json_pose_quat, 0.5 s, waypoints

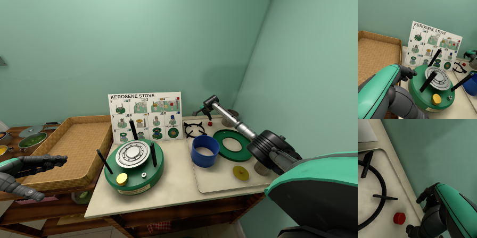R 637 -495 90, -4 -45 -89, 100 -6 -2, 34, tips 14 14 124, 15 81 125, 7 44 74, -10 40 66, -21 39 59. L 400 218 241, -15 -79 -59, -99 11 10, 96, tips 15 12 123, 21 -106 124, 4 -106 125, -13 -107 122, -28 -104 102. Base. Head -23 35. Camera 108 -35 580, 72 -33 -61, -40 -92 2
{"right": {"position": [0.637, -0.495, 0.090], "rotation": [0.155, 0.707, 0.668, -0.175], "gripper": 0.034, "thumb": [0.014, 0.014, 0.124], "index": [0.015, 0.081, 0.125], "middle": [0.007, 0.044, 0.074], "ring": [-0.010, 0.040, 0.066], "little": [-0.021, 0.039, 0.059]}, "left": {"position": [0.400, 0.218, 0.241], "rotation": [0.365, 0.612, -0.649, 0.267], "gripper": 0.096, "thumb": [0.015, 0.012, 0.123], "index": [0.021, -0.106, 0.124], "middle": [0.004, -0.106, 0.125], "ring": [-0.013, -0.107, 0.122], "little": [-0.028, -0.104, 0.102]}, "base": [0.000, 0.000, 0.000], "head": [-0.409, 0.602]}

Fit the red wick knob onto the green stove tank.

{"right": {"position": [0.637, -0.500, 0.068], "rotation": [0.160, 0.707, 0.666, -0.176], "thumb": [0.015, 0.014, 0.124], "index": [0.016, 0.081, 0.125], "middle": [0.007, 0.044, 0.073], "little": [-0.021, 0.040, 0.059]}, "left": {"position": [0.400, 0.219, 0.241]}}
